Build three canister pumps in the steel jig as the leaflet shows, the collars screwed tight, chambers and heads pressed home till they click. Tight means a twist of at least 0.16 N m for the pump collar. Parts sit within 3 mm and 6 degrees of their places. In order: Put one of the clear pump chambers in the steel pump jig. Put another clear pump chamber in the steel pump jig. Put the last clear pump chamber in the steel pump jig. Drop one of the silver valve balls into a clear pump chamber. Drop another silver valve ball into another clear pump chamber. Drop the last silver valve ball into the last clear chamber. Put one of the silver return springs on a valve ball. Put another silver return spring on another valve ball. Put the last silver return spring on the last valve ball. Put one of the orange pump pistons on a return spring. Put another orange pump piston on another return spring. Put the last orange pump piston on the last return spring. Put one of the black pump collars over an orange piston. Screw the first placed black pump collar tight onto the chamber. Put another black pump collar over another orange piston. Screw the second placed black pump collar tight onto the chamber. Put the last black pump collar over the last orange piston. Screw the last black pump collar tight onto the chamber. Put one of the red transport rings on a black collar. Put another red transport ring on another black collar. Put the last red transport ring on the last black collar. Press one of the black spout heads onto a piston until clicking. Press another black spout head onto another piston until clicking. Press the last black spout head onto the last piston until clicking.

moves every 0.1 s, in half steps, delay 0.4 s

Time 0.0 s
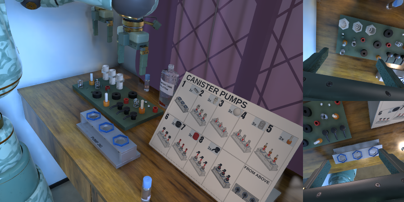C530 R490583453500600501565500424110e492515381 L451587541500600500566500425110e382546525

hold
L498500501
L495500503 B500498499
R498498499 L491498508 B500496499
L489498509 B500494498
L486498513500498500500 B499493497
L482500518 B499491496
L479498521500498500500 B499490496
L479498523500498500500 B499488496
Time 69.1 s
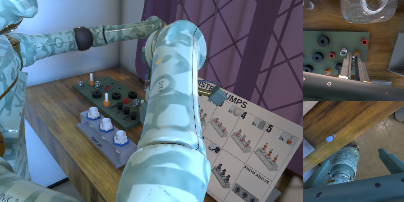C530 R512583344500600501533501406110e500551275 L509613495500600500550500414010e438574494

B491483516
L497496495 B488474523
B488474523
B492483515
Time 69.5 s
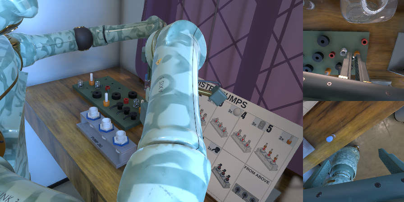C530 R512583344500600501533500406110e500551275 L509614495500600500551500414010e438574494

hold
hold
hold
hold
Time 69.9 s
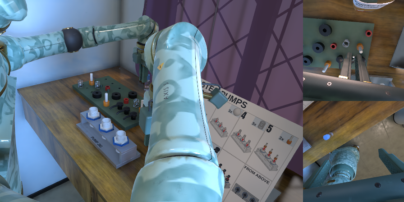C530 R512583340500600501539501408110e504551271 L499613491500600501556500417010e429574486

L482500482500502500500
L462506466500506500500
L435508443500510500500
L414510423499512502500
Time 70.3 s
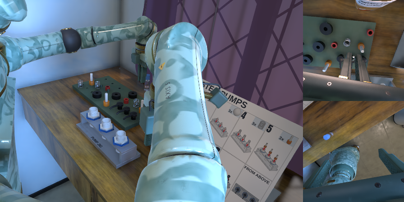C530 R512583340500600501539501408110e504551271 L499614491500600500556500417010e429574486

L403512413499514502500
L398514407497516503500
L398514407497518503500
L400516408497520503500
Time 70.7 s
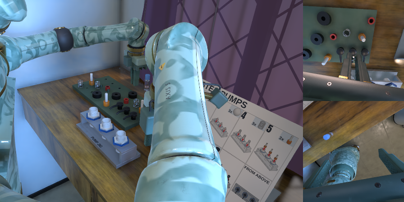C530 R512583341500600501539501408110e504551271 L490615483501600501552500414010e421575489

L408528415498518501500
L425538430498512501500
L454532457
L482518484
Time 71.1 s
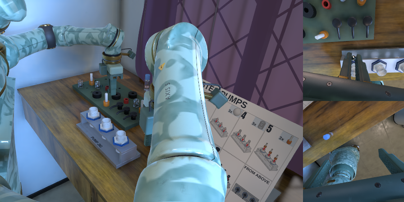C530 R512583341500600501539501408110e504551271 L469618465501600501541501409010e406575494

L497506497499500502500
L498502499
hold
hold
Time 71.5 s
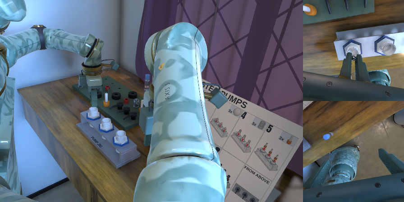C530 R512583341500600501539501408110e504551271 L457624453501600500534500406010e398576495

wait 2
L499508502
L499516504
L499514504
L499504502500500500510
hold
